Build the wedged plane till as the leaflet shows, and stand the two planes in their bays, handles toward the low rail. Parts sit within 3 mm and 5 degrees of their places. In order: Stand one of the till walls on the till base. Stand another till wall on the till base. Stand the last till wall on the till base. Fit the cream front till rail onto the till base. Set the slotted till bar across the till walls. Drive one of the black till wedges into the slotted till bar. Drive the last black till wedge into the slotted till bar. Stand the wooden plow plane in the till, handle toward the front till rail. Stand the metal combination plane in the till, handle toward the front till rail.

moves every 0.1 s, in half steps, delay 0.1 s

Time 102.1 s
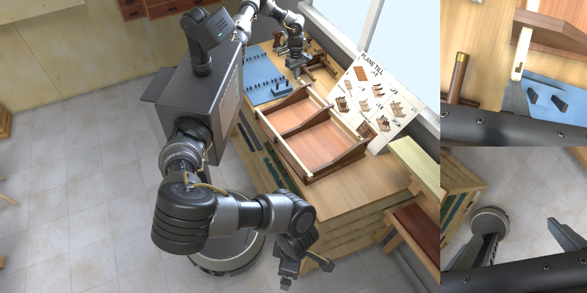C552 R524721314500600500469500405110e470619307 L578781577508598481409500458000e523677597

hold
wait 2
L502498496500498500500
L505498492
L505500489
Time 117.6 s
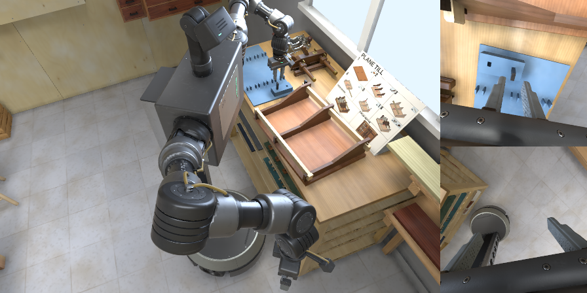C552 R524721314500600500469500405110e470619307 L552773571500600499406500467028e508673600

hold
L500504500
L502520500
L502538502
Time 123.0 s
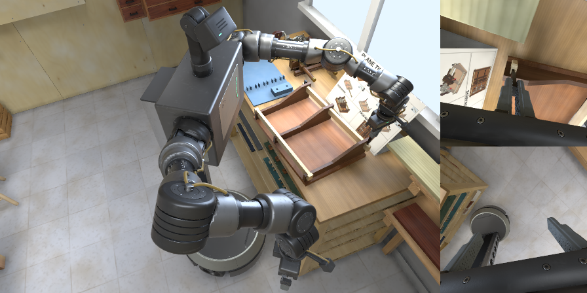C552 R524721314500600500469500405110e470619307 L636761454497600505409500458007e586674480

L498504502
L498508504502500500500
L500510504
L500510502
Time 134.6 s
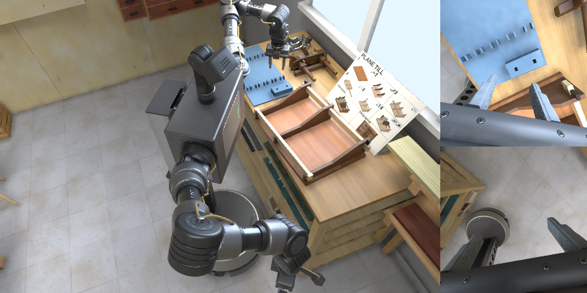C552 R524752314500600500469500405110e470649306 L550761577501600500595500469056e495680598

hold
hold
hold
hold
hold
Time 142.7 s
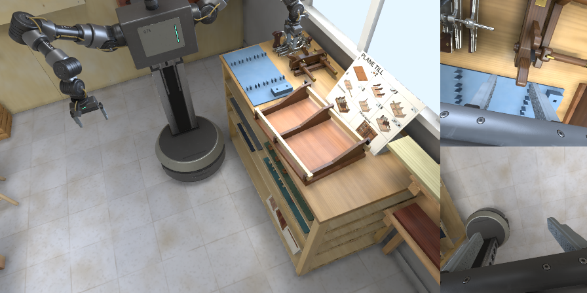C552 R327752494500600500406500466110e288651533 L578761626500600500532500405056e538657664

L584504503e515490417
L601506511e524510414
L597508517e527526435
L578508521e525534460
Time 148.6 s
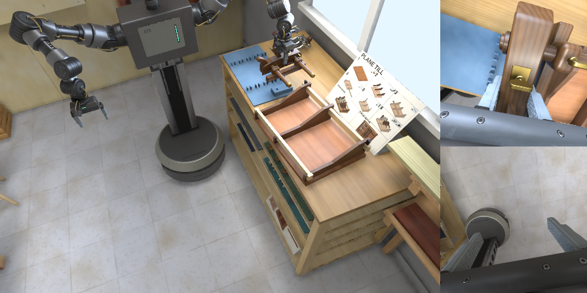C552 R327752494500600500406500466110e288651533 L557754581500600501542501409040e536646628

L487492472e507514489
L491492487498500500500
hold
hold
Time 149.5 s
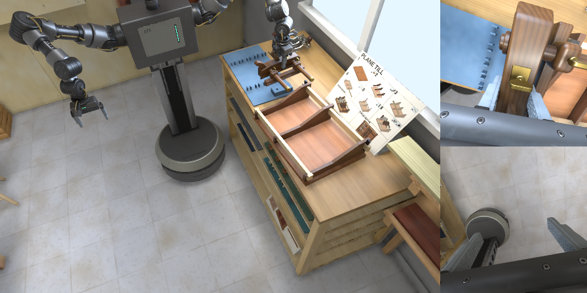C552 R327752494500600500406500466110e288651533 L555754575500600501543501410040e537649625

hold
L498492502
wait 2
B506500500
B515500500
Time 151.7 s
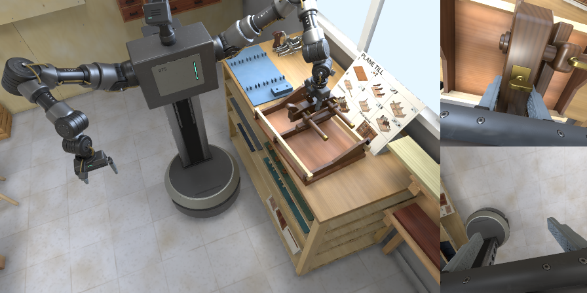C552 R355753415500600500406500466110e316651455 L582754496500600501543501410040e565648547

hold
hold
hold
hold
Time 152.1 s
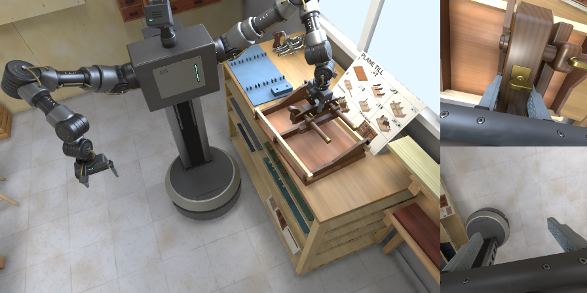C552 R356752413500600500406500466110e317651452 L583754494500600501543501410040e566648544

hold
hold
L498492500
hold
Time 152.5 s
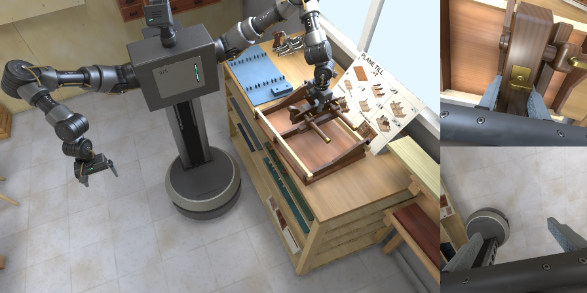C552 R355752413500600500406500466110e317651452 L583754493500600501543501410040e566648544

hold
hold
L501496492
L506502487
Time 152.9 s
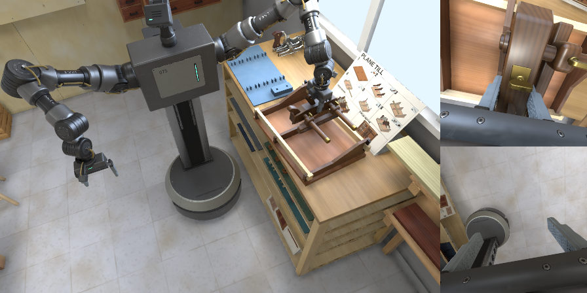C552 R355752413500600500406500467110e317651452 L583754493500600500543500410040e566648544

L505508489
L503514494496500498500
L500522498
L498530500
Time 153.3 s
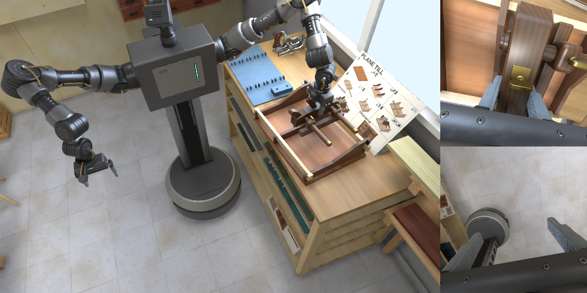C552 R355752413500600500406500466110e317651452 L584757491501600500543500410040e567650541

L498538500
L498546500
L498552500
L498554500
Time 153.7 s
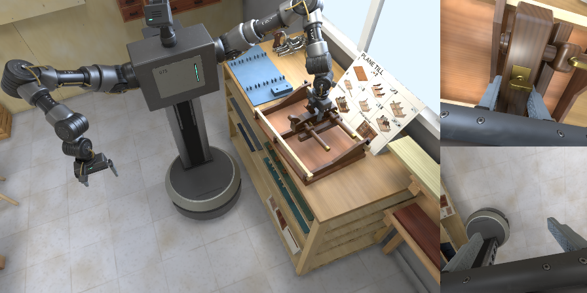C552 R355752413500600500406500466110e317651452 L584767491501600500543499410040e570656538

L498550502
L496542502
L496530500
L498522500
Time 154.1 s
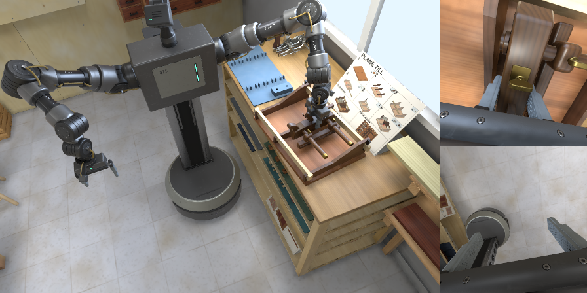C552 R355752413500600500406500466110e317651452 L584780491501600500543500410040e574664534

L498514500
L498508502
hold
hold
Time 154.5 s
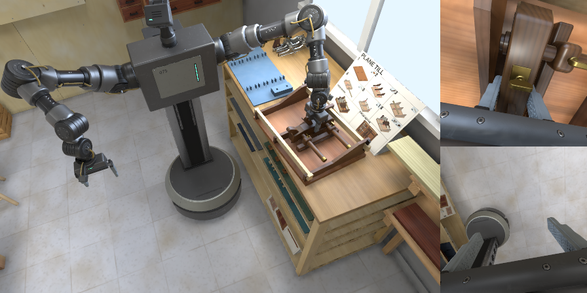C552 R355752413500600500406500466110e317651452 L584785491501600500543499410040e575667532

hold
L498494500
L498498500500502502500
L498502500
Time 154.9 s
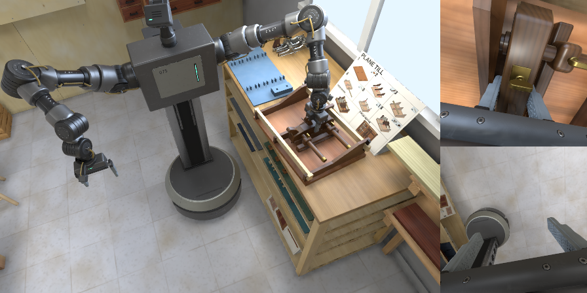C552 R355752413500600500406500466110e317651452 L584786491500600500542500409040e575668531

L498504500
L498502500
L498502502
L498500502
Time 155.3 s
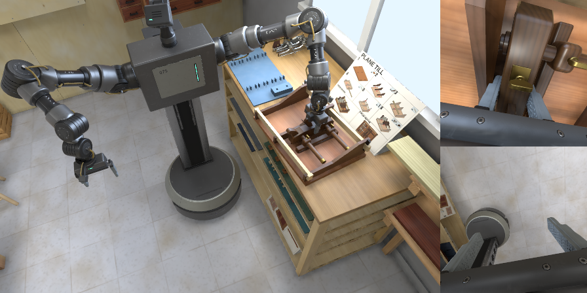C552 R355752413500600500406500466110e317651452 L584788491500600500542500409040e575669531

hold
L498492500
hold
hold
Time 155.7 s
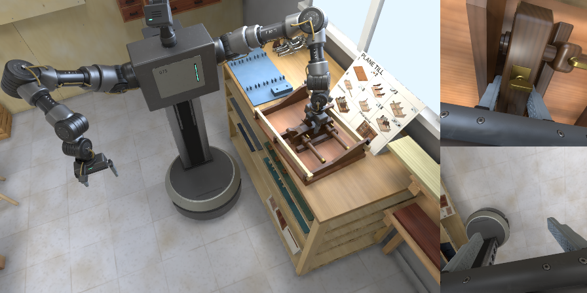C552 R355752413500600500406500466110e317651452 L584788491500600500542500409040e575669531

hold
hold
hold
L498498500500500500510
L498498500500500500507
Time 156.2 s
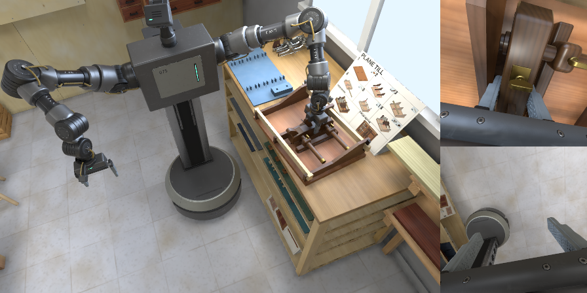C552 R355752413500600500406500466110e317651452 L584788491500600500542500409040e575669530

hold
hold
L502496502
L502486502
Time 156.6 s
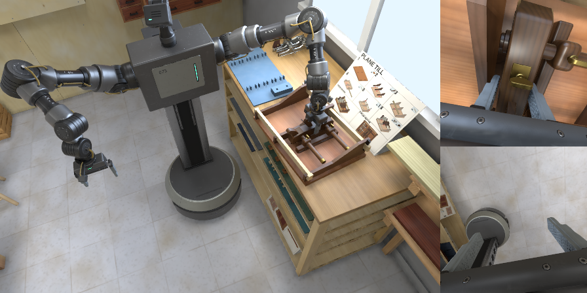C552 R355752413500600500406500466110e317651452 L584787491500600500542500409047e575669530

L500470502
L498452500
L498438500
L500426500
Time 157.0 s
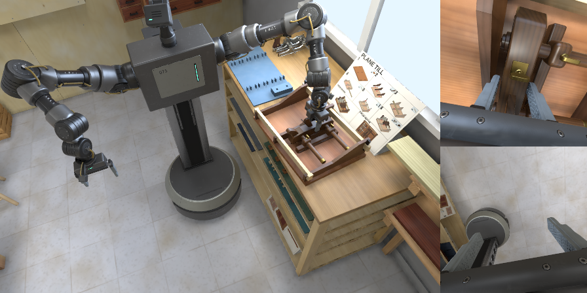C552 R355752413500600500406500466110e317651452 L584781491500600500542500409047e574665533

L500422500500500498497
L500428502
L500442502
L500456498
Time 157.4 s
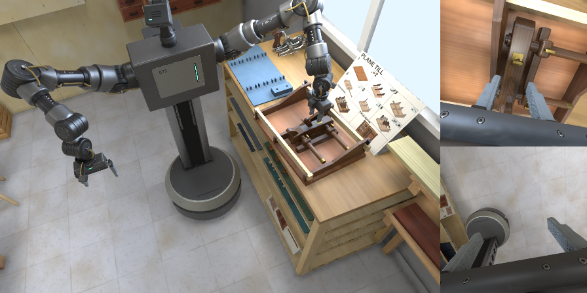C552 R355752413500600500406500466110e317651452 L584765491501600500542500409044e569655538

L500476500
L500490500
L500498500
hold
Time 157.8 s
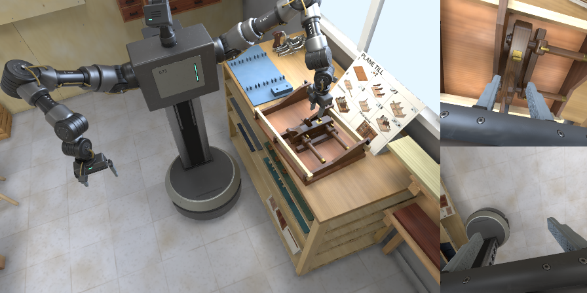C552 R355752413500600500406500466110e317651452 L584759491501600500542500409044e567651540

hold
L500500500
hold
L502502500
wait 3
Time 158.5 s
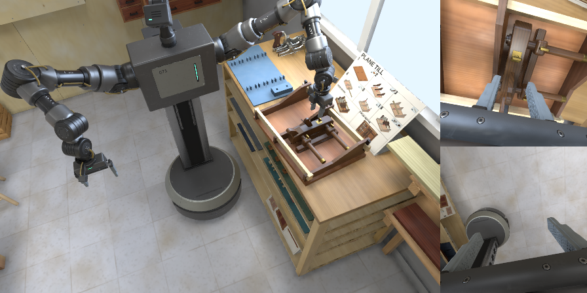C552 R355752413500600500406500466110e317651452 L584759491501600500542500409044e567651540

B498500500
B493500500
B485500500
B477500500
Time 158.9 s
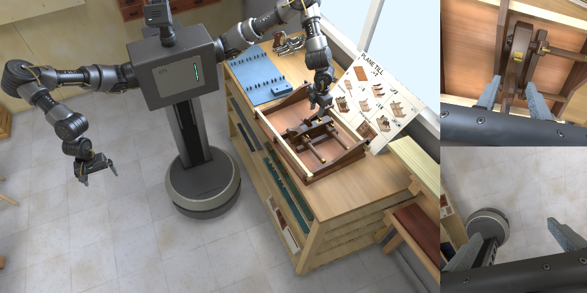C552 R355753415500600500406500466110e316651453 L584760492501600501542500409044e567651541

B470500499
B463500499
B456500499
B449500499
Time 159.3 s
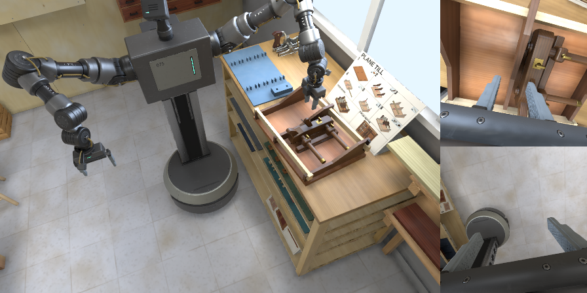C552 R350752428500600500406500467110e312651465 L579759506501600500542500409044e563651553

B444500499
B439500499
B436500499
B433500499
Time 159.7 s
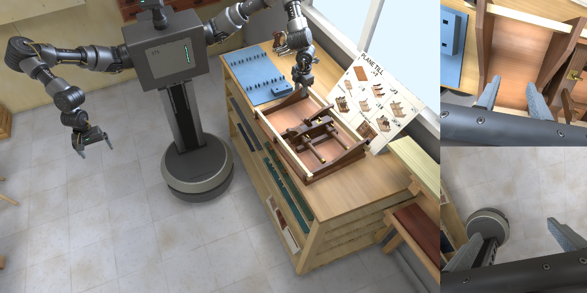C552 R341752452500600500406500467110e304651488 L571759529501600500542500409044e555651575

B431500499
B429500499
B430500499
B428500499
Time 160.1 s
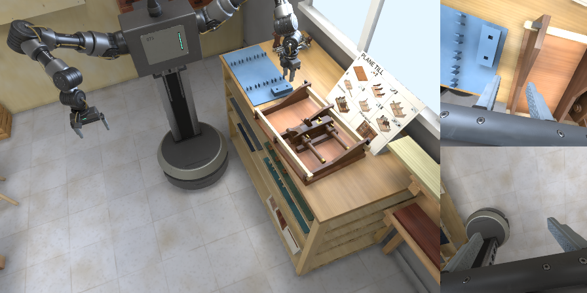C552 R329752485500600500406500467110e291651524 L559759561501600500541500409044e542651610

B431500499
B433500499
B437500499
B441500499
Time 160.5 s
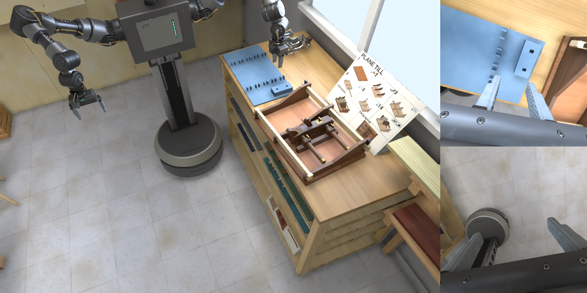C552 R321752510500600500406500467110e284651546 L550759586501600500541500409044e535651631

B445500499
B452500499
B457500499
B464500499
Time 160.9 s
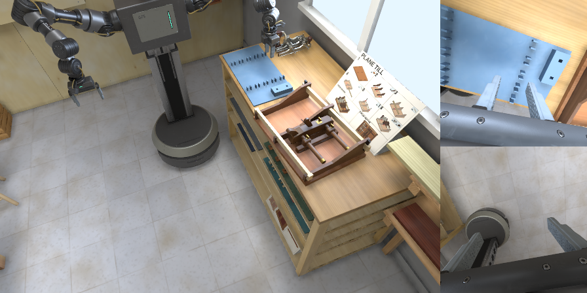C552 R313752532500600500405500468110e276651569 L543759607501600500541500409044e527651654

B471500500
B478500500
B486500500
hold
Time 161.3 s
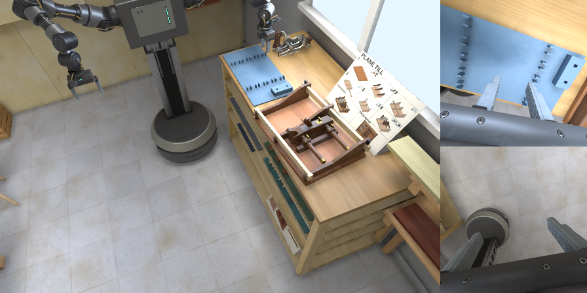C552 R309752543500600500405500468110e271651581 L539759618501600500541500409044e523651666

hold
hold
hold
hold
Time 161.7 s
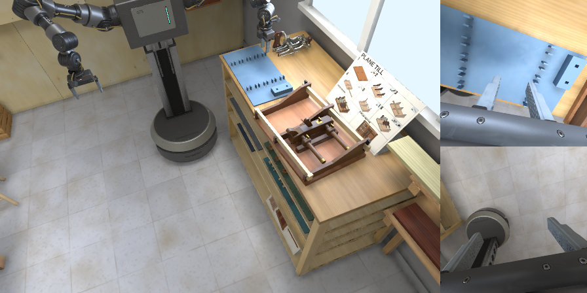C552 R309753543500600500405500468110e271651583 L539759618501600500541500409044e523651667

hold
hold
hold
hold
